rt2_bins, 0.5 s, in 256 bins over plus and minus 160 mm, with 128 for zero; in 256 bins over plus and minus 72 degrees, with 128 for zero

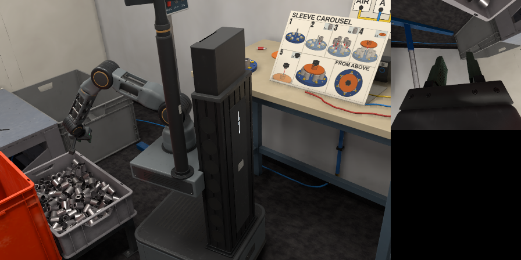R 621 32 581, 38 -52 -76, 88 46 12, 41. Base. Camera -794 1132 1543, 49 -72 -50, -85 -51 -9

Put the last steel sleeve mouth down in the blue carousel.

0 121 219 60 133 129 157 145 128 128 128
